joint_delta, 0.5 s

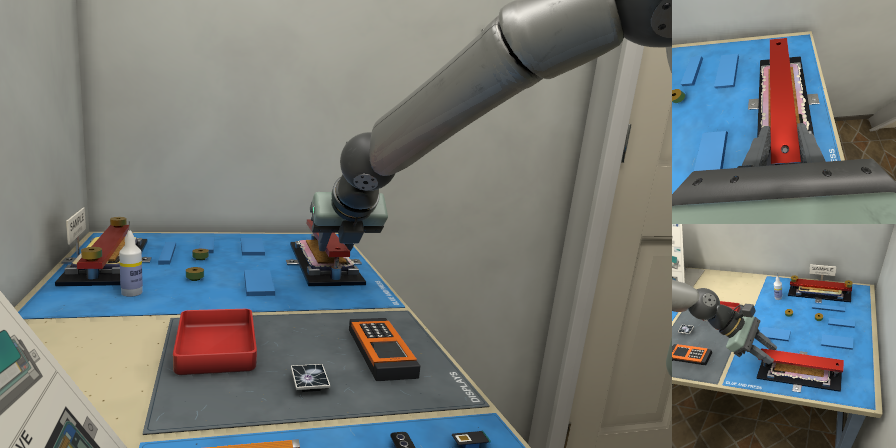R joints -12 54 -52 98 -4 24 -106, 533 -378 66, 0 -70 -71, -100 0 0, 35. Torso joints 462. Base. Camera 729 413 299, -23 -94 -24, -97 22 6

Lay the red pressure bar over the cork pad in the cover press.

R500516502501501488511465 B500500500
